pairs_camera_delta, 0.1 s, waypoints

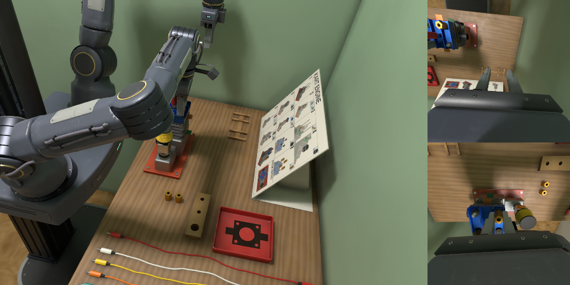R -100 -102 990, -11 73 67, -11 66 -74, 17. L -17 -338 1085, -10 73 67, 18 -65 74, 36. Base. Camera 1623, 10 -73 -68

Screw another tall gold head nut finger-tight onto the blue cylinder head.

R: position x=+0 y=+0 z=+0 rotation rx=-3.7 ry=+29.0 rz=+26.5 grip=-17 | L: position x=+0 y=+0 z=+0 rotation rx=+0.3 ry=-0.1 rz=-0.2 | base forward=+1 left=+0 turn_left=+0.0
